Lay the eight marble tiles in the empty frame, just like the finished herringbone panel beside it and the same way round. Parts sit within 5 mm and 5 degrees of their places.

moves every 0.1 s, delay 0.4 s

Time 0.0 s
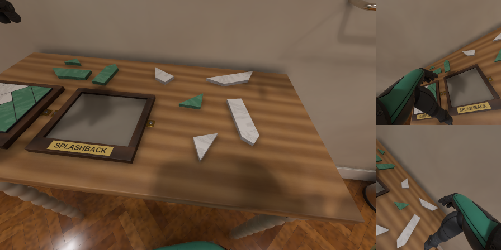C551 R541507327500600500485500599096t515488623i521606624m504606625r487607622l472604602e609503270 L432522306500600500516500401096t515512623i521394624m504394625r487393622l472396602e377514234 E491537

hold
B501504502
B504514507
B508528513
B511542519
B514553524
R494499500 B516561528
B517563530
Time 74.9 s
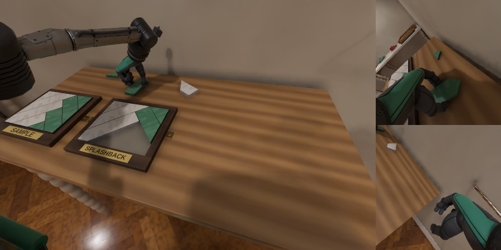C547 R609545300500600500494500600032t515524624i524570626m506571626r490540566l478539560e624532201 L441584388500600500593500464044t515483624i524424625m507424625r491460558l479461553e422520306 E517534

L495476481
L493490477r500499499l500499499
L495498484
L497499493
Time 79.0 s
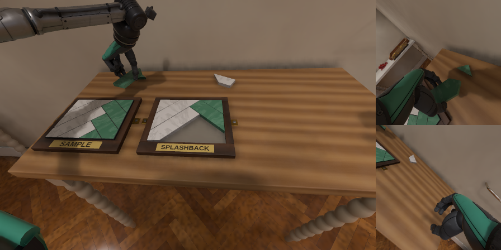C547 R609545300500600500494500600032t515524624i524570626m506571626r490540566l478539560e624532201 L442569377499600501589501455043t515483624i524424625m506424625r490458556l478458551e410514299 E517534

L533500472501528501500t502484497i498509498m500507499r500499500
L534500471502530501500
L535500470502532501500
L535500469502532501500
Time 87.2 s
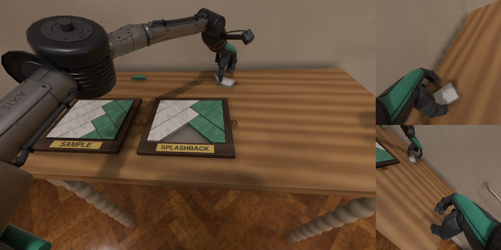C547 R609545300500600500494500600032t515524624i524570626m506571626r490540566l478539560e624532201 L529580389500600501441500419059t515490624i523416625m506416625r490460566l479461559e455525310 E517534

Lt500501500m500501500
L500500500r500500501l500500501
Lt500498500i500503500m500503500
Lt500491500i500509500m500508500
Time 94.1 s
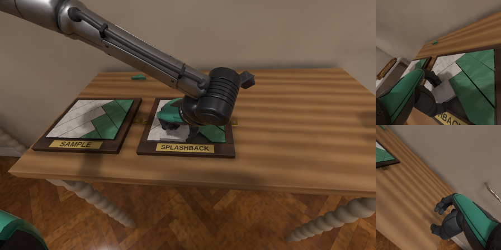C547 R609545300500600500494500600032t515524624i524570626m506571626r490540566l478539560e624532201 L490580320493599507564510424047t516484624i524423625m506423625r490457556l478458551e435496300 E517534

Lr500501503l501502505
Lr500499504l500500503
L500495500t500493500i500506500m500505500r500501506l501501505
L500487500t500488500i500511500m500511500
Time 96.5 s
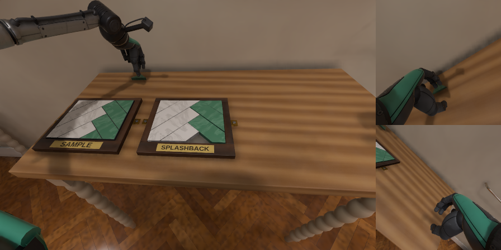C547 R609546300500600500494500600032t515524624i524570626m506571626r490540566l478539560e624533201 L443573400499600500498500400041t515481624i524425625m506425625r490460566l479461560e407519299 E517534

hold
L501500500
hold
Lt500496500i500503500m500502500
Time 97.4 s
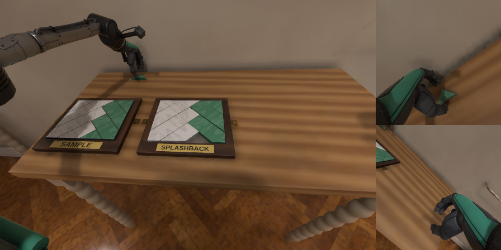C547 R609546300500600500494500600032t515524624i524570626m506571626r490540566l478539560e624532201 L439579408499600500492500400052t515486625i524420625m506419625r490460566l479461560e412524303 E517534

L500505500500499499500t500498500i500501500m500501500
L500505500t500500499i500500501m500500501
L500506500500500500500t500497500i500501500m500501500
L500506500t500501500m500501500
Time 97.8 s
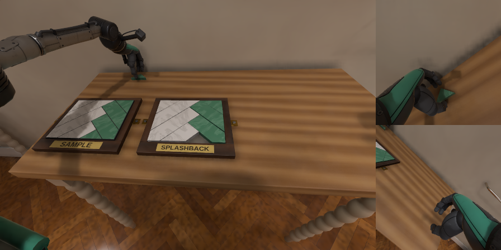C547 R609546300500600500494500600032t515524624i524570626m506571626r490540566l478539560e624532201 L439582407499600500492500400042t515481625i524425625m506424625r490460566l479461560e412525303 E517534

L501506500
L500506499t500501500
L500506499e500500500
L500500500
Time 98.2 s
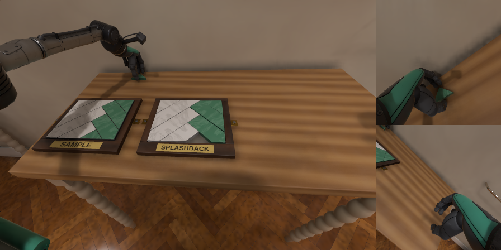C547 R609546300500600500494500600032t515524624i524570626m506571626r490540566l478539560e624532201 L439584407500600500492500400040t515480624i524425626m506424625r490460566l479461560e412526303 E517534

L500499500
hold
hold
hold
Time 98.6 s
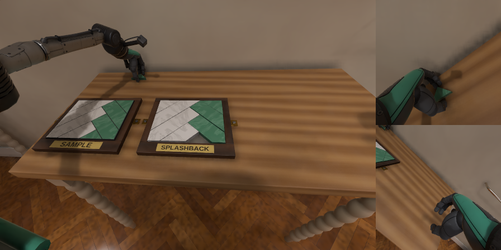C547 R609545300500600500494500600032t515524624i524570626m506571626r490540566l478539560e624533201 L439585407500600500492500400040t515480624i524425625m506425625r490460566l479461560e412526303 E517534

hold
L499500500
Lt500498500i500502500m500503500
Lt500492500i500508500m500508500
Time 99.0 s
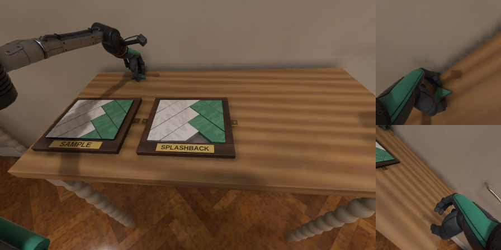C547 R609545300500600500494500600032t515524624i524570626m506571626r490540566l478539560e624532201 L439585407500600500492500400041t515481624i524425625m506425625r490460566l479461560e412525303 E517534

L499500499t500488500i500512500m500512500
Lt500489500i500512500m500512500
Lt500499500i500501500m500501500
Lt500495498i499500499m500500498r500500499l500500499
L500501500t501490497i499502499m500502498r500500497l500500497
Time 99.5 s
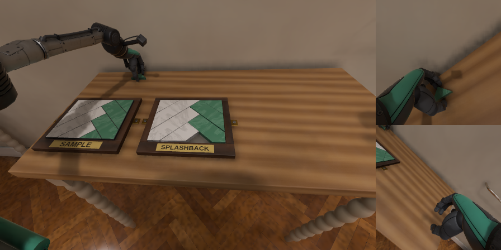C547 R609545300500600500494500600032t515524624i524570626m506571626r490540566l478539560e624532201 L439585407500600500492500400032t515477624i524430625m506430625r490460566l479461560e412526303 E517534

Li499504499m500504498l501500497
Lt501490498i499506499m500506499r500500497
Lm500506498r500500497l501499497
hold
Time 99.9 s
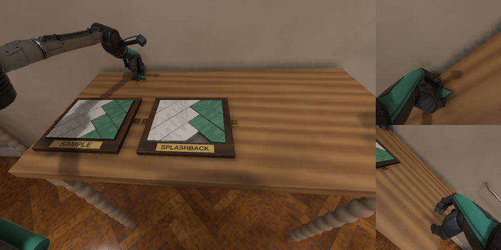C547 R609545300500600500494500600032t515524624i524570626m506571626r490540566l478539560e624532201 L439585407500600500492500400024t515473624i524434625m506434625r490460565l479461559e412526303 E517534

Lr500500497l500500498
Lr500499497l500500498
hold
L500497500
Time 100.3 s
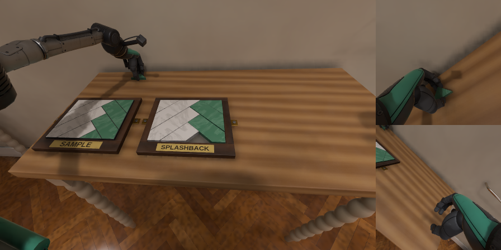C547 R609545300500600500494500600032t515524624i524570626m506571626r490540566l478539560e624532201 L439585407500600500492500400022t515472624i524434625m506435625r490460561l479461555e412526303 E517534

L500492500t500490497r499499498l500499498
L500484500
L501477499
L504472493r500499499l500499499
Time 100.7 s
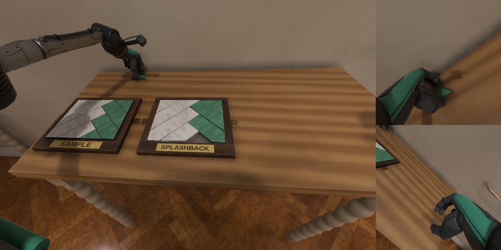C547 R609545300500600500494500600032t515524624i524570626m506571626r490540566l478539560e624532201 L439585407500600500492500400023t515472624i524434625m506435625r490459558l479460553e412526303 E517534

L510472484
L518476473501500500500
L525485463
L530493454501500500500
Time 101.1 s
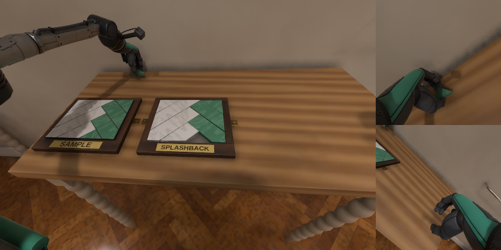C547 R609545300500600500494500600032t515524624i524570626m506571626r490540566l478539560e624532201 L439577406500600500492500400022t515472624i524434625m506435625r490458556l478459551e411523302 E517534

L533498448501500499500
L536500445502500499500
L537501444e486497487
L537501444501500500500e491494490
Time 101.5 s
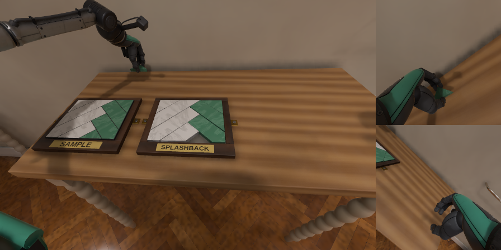C547 R609545300500600500494500600032t515524624i524570626m506571626r490540566l478539560e624532201 L448570393499600502492502400022t515472624i524435625m506435625r490458556l478459551e402518295 E517534

L537500445501500500500
L537501444501500500500
L538500445501501500500
L538501444501501500500
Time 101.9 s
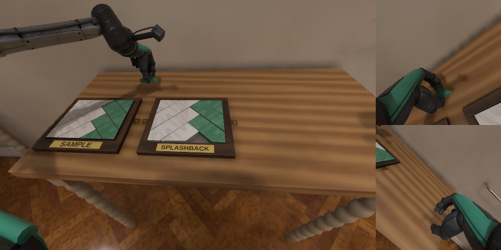C547 R609545300500600500494500600032t515524624i524570626m506571626r490540566l478539560e624533201 L463570371500600506493506400022t515472624i524435625m506435625r490458556l478459551e395518289 E517534

L538501444501500500500e514487509
L537500444501500500500e521484512
L537499444501500500500e528483515
L536503446501500500500e533486518
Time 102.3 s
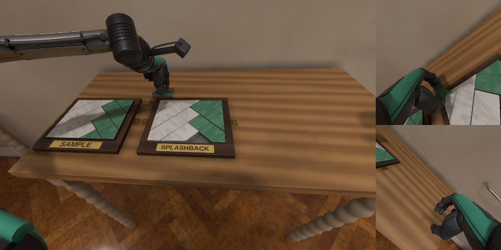C547 R609545300500600500494500600032t515524624i524570626m506571626r490540566l478539560e624532201 L478570349500600509492509401022t515472624i524435625m506435625r490458556l478459551e396516290 E517534

L533508450501500500500e538485518
L527513461
L517519475
L508518488
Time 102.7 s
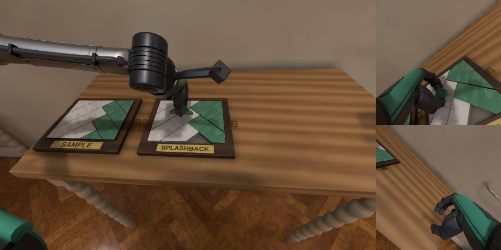C547 R609546300500600500494500600032t515524624i524570626m506571626r490540566l478539560e624533201 L493571327500599512492512401022t515472624i524435625m506435625r490458556l478459551e406510296 E517534

L502510496500500500500
L500502499
hold
hold
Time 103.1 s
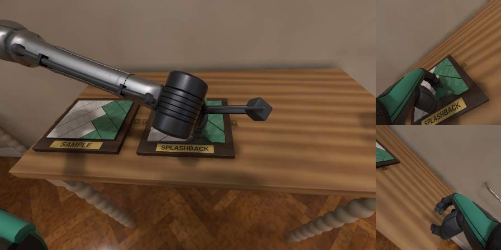C547 R609546300500600500494500600032t515524624i524570626m506571626r490540566l478539560e624533201 L500577316500599512492512401022t515472624i524435625m506435625r490458556l478459551e418508301 E517534

L500500500
L500502500500500499500
L499504500
L499504500500499499500
L500503500
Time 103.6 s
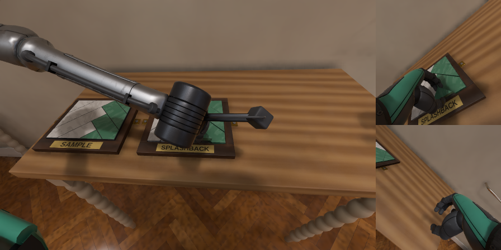C547 R609546300500600500494500600032t515524624i524570626m506571626r490540566l478539560e624533201 L501578316500599513492513401022t515472624i524435625m506435625r490458556l478459551e418509301 E517534

L500504500
L500504500
hold
hold
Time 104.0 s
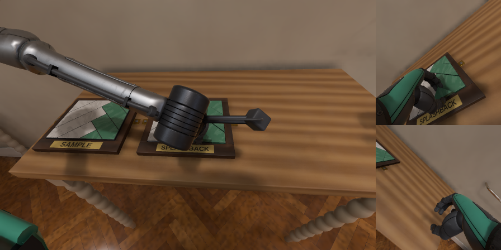C547 R609546300500600500494500600032t515524624i524570626m506571626r490540566l478539560e624533201 L501579316502599513493513401022t515472624i524435625m506435625r490458556l478459551e418510302 E517534

hold
Lt501495499i500503499m500502499
Lt500499500i500501500m500501500
Lt500501500i500499500m500499500
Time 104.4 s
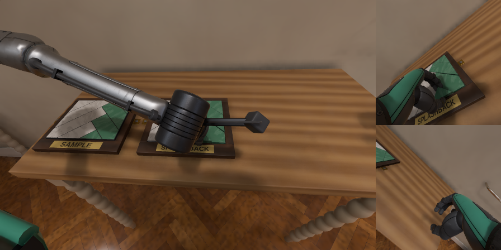C547 R609546300500600500494500600032t515524624i524570626m506571626r490540566l478539560e624533201 L501581316502599513493513401022t515472624i524435625m506435625r490458556l478459551e418510302 E517534

Lt500502500i500498500m500498500
Lt500502500i500497500m500497500
Lt500502500i500497500m500497500
Lt500502500i500496500m500497500r500501502l500501501
Lr500501504l500501503
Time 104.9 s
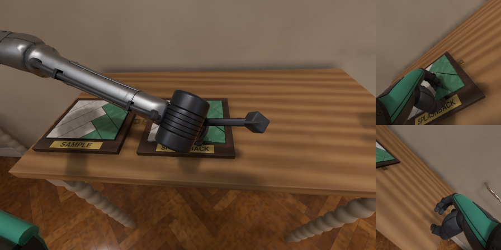C547 R609546300500600500494500600032t515524624i524570626m506571626r490540566l478539560e624533201 L501581316502599513493513401026t515474624i524433626m506433625r490458556l478459551e418510302 E517534

Li500499500l501502506
Lt500501500m500499500r500501506
L500496500l500500502
L500489499r500500504l500500502
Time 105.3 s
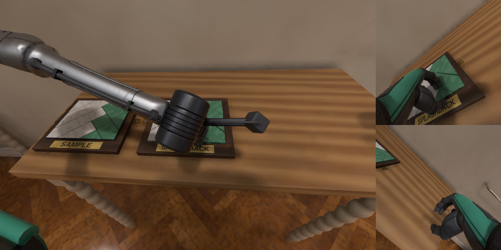C547 R609546300500600500494500600032t515524624i524570626m506571626r490540566l478539560e624533201 L501581316502599513493513401032t515476624i524429626m506430625r490459558l478459552e418510302 E517534

L499478500500501500500t500506500i500495500m500495500r500500502
L497469502t500511500i500489500m500489500r500500502l501501503e489486489
L490463508500504500500t500516500i500484500m500485500l500500502
L481461516499508500500t500517500i500484500m500484500r500500501l500500502
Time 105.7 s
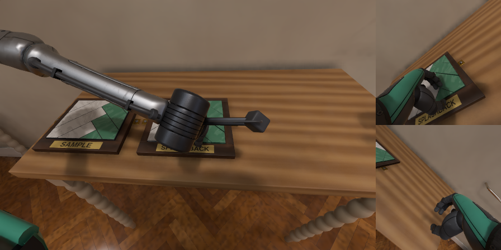C547 R609546300500600500494500600032t515524624i524570626m506571626r490540566l478539560e624533201 L501579316502599513493513401033t515477624i524429626m506429625r490460564l478460556e418510302 E517534

L468465524498512500500
L456476529497516500500
L447485530496519501500
L443490528497521502500
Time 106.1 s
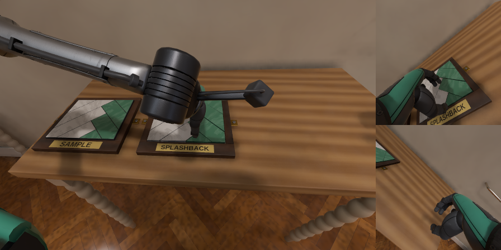C547 R609545300500600500494500600032t515524624i524570626m506571626r490540566l478539560e623532201 L497565319502599512488512402064t515492624i524413626m506414625r490460566l478461559e408506295 E517534

L442491524497521502500
L440492519497521502500
L441492513498520502500
L444493508498519502500
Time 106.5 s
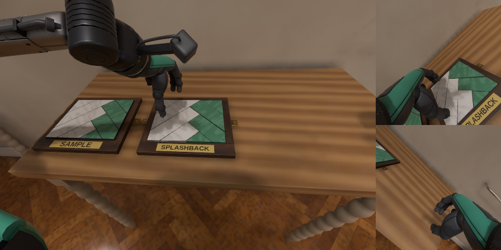C547 R609545300500600500494500600032t515524624i524570626m506571626r490540566l478539560e624532201 L478558330503600506464507407075t515499624i524409626m506408625r490460566l478461560e386520279 E517534

L453494504498516503500
L464495501498512503500
L477497499499508502500
L489499499
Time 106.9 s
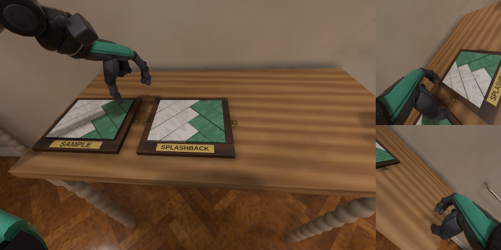C547 R609545300500600500494500600032t515524624i524570626m506571626r490540566l478539560e624532201 L454555335502600502440503420075t515499624i524408626m506408625r490460566l478461560e376532264 E517534

hold
hold
hold
hold
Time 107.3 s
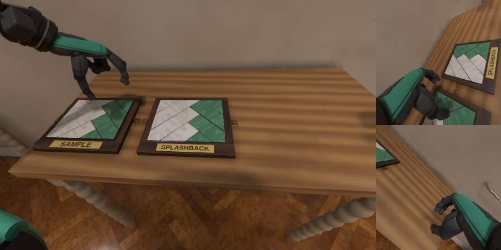C547 R609545300500600500494500600032t515524624i524570626m506571626r490540566l478539560e624532201 L443553335500600500431500428075t515499624i524408626m506408625r490460566l478461560e375534259 E517534

hold
L501499500
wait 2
L500500500
hold
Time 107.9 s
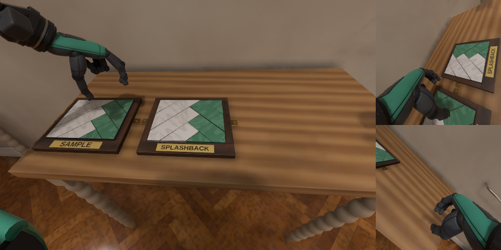C547 R609545300500600500494500600032t515524624i524570626m506571626r490540566l478539560e624532201 L443554335500600500431500428075t515499624i524408626m506408625r490460566l478461560e375534260 E517534

hold
hold
hold
hold
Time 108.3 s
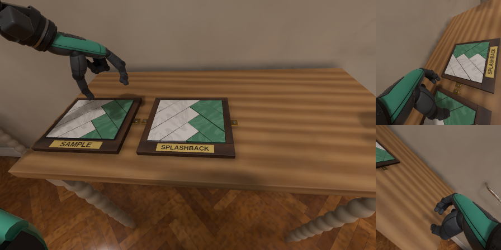C547 R609545300500600500494500600032t515524624i524570626m506571626r490540566l478539560e624532201 L444553335500600500431500428075t515499624i524408626m506408625r490460566l478461560e375534260 E517534

hold
hold
hold
hold
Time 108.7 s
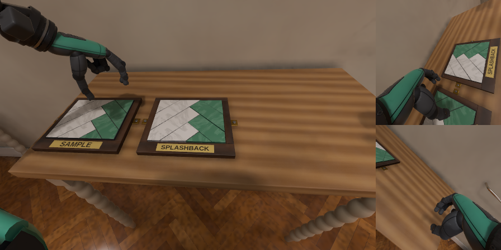C547 R609545300500600500494500600032t515524624i524570626m506571626r490540566l478539560e624532201 L444553335500600500431500428075t515499624i524408626m506408625r490460566l478461560e375534260 E517534

done
